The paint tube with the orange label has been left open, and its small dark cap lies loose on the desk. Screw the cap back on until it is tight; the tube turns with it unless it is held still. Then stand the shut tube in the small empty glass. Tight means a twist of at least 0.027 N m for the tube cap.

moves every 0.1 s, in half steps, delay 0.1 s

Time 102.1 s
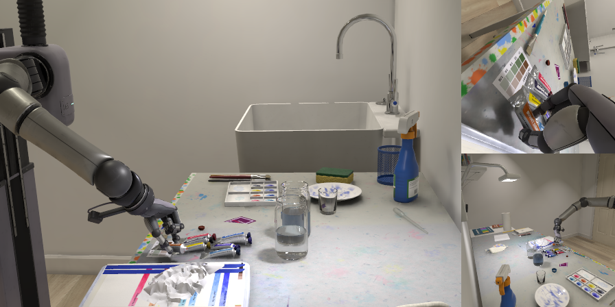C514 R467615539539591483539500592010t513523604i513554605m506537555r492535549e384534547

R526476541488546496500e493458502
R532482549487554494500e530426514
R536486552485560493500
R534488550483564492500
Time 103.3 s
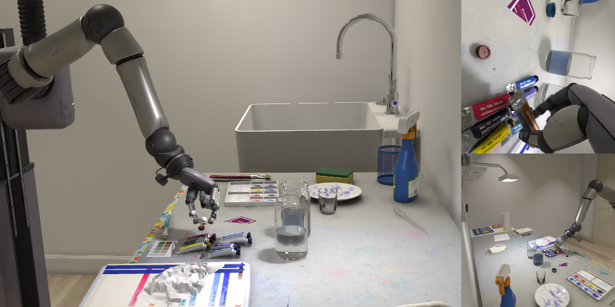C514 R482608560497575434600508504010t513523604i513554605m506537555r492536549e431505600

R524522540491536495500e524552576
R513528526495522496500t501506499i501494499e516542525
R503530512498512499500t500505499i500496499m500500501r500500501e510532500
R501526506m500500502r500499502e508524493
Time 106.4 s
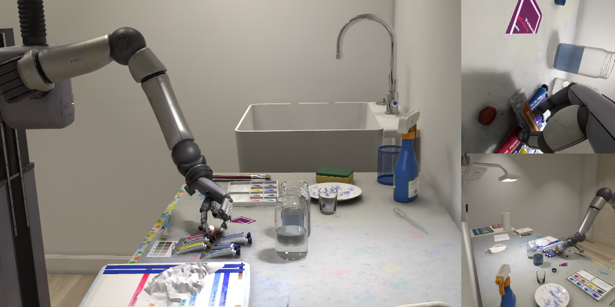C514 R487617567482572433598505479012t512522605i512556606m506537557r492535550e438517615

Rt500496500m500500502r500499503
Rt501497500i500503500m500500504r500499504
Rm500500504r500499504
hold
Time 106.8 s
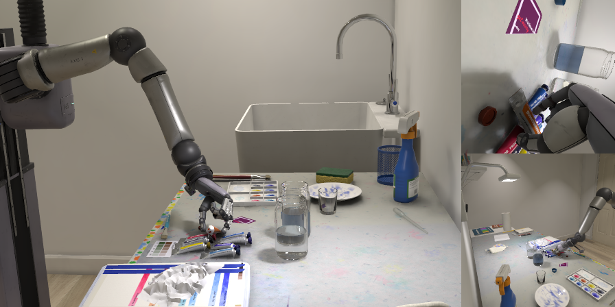C514 R487617567482572433598505479020t512517605i512562606m506537560r492534553e438517615

Rm500500502
Rr500500501
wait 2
R499496502
R499492502
R499482502
R499472502
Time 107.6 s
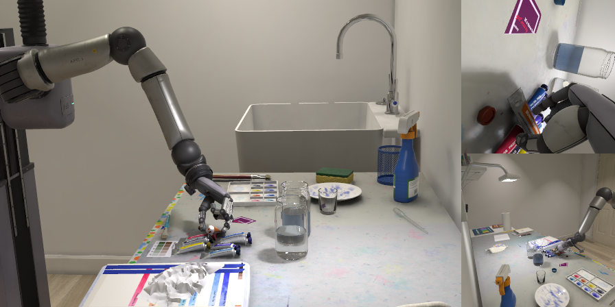C514 R487616567482572433598505479021t513516605i512562606m506537562r492533555e438517615

R499464502
R499458502
R499460502
R499464502
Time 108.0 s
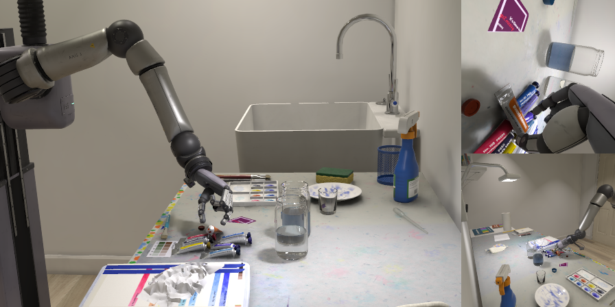C514 R487611567482572433598505479021t513516605i512562606m506537562r492533555e437513616

R499474502
hold
hold
hold
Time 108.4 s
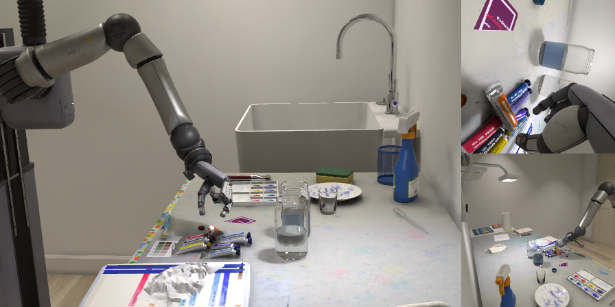C514 R487607567482572433598505479021t513516605i512562606m506537562r492533555e435509616

hold
Ri500501500m499500501
Rt500494501i501508501m499501510
Rt500484501i502517501m498511528
Rt500477499i503520499m498535539
Rt500479498i506518498m500546533
Ri506511498m502542516
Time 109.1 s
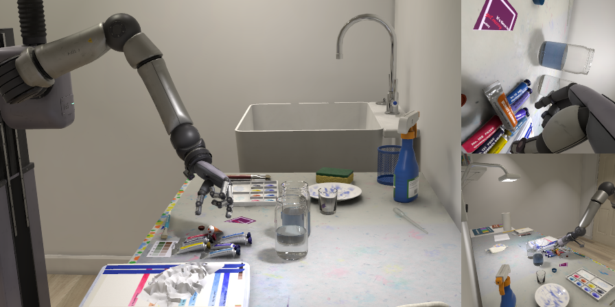C514 R487607567482572433598505479046t513503606i514578607m504546590r492533555e435509616

Ri504506499m502524503
Rm501511499
hold
hold
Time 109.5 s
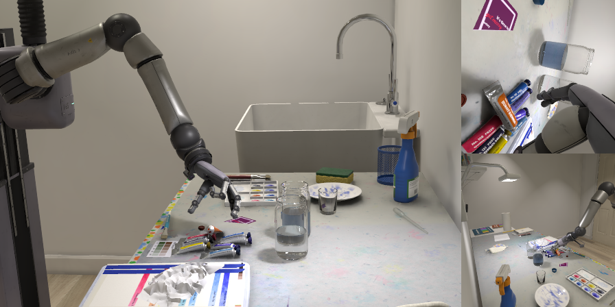C514 R487607567482572433598505479081t513490603i520589604m505588606r492533555e435509616

R497496503503498500500t500507501i500490501m500492500
R495496506508494499500t500511501i500486501m500488500
R491496511514490501500t500515501i500487500m500488500
R490496512520486501500t500512500i500490500m500488500
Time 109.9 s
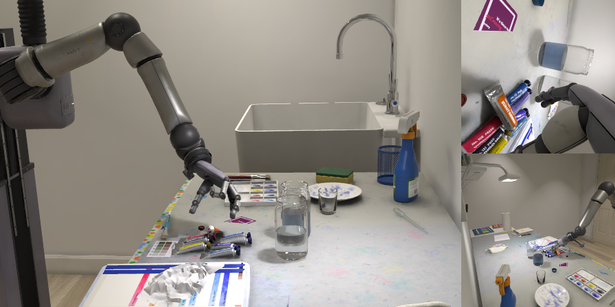C514 R487607568482573434598506480073t513496604i520580606m505583605r492533555e435509616

R489496517526482500500t500511500i500489500m500488500
R487496520531480499500t500512500i500488500m500488500
R485496522536478500500t500513500i500489500m500488500
R484496523538474500500t500510500i500495500m500493500
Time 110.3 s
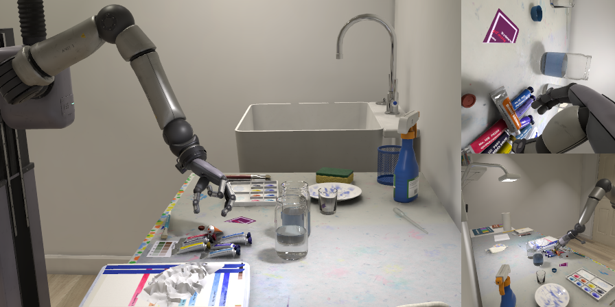C514 R485607570488581442599508490044t513510605i520566606m505568605r492533555e432503609

R483496525538472500500t500503500i500495500m500495500
R483496525541472500500t500503500m500496500
R486494524541472500500t501508498i500494499m500495499r500500499
R486496524541472500500t500502500i500499500m500498500r500501500
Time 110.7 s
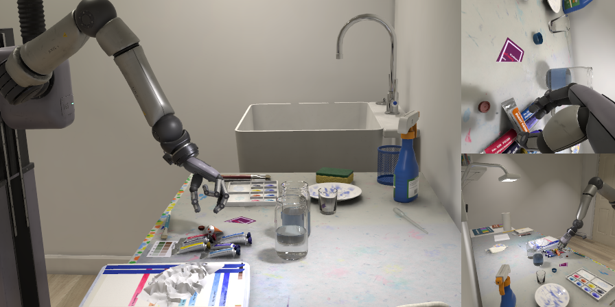C514 R483607574495592460599509507028t513519605i520559606m505560605r492533555e425499591

R486498524540474501500
R484500523538474500500r500500501
R487502520534476499500
R488504518531480499500
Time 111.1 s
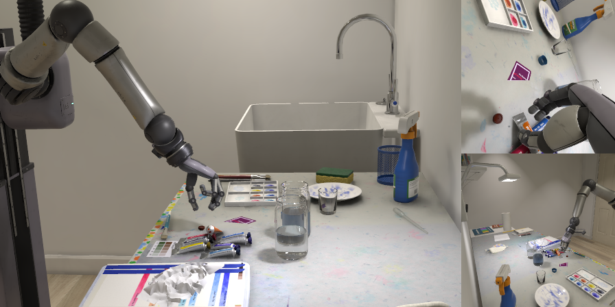C514 R481607579499598482597506524024t513521605i520557605m505558605r492534555e416502575

R490508515526484500500
R493510512520488501500
R494518508
R496522505506496499500
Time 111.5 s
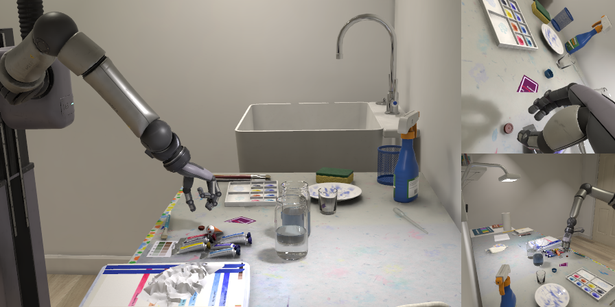C514 R479608582500600498594501534024t513521605i520557605m505558605r492534556e410508566

R499518502
hold
hold
hold
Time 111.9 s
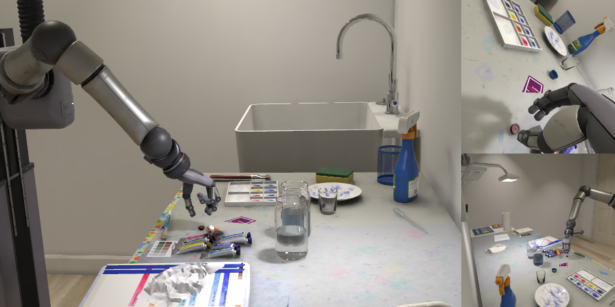C514 R479611582500600500593500536024t513521605i520557605m505558605r492534556e410511563

hold
hold
R499510502
R497522500
R498530499
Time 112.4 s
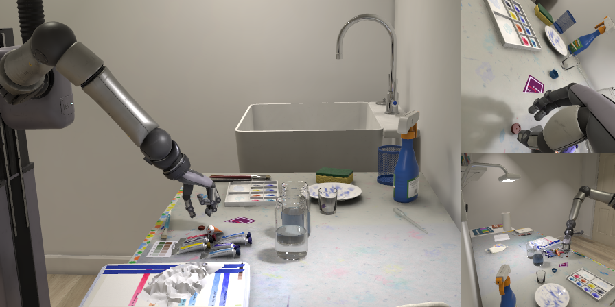C514 R479612582500600500593500536024t513521605i520557605m505558605r492534556e410512563

R500530500
R500526500
R500522503
R499518502
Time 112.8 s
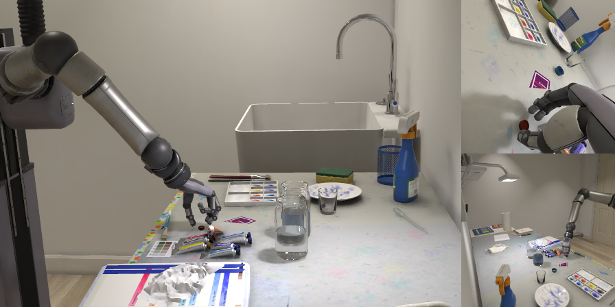C514 R479617582500600500593500536024t513521605i520557605m505558605r492534556e411516562

R500512503
R499510502
hold
R499502502
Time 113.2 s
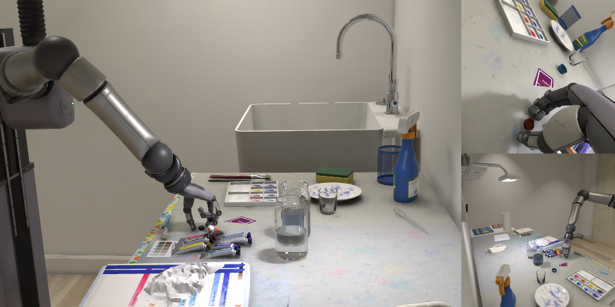C514 R479620582500600500593500536024t513521605i520557605m505558605r492534556e411519562

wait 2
Rt500506500i500495500m500495500
hold
Rt500506500i500494500m500495500
Rt500507500i500494500m500495500
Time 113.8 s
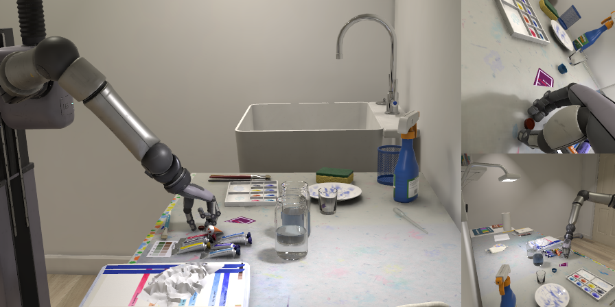C514 R479620582500600500593500536021t513522605i520555606m505556606r492534556e411519562

Rt500507500i500494500m500495500
Rt500508500i500494500m500494500
Rt500503499i500494500m500499500
Rt500508498i500498499m500498499r500500499
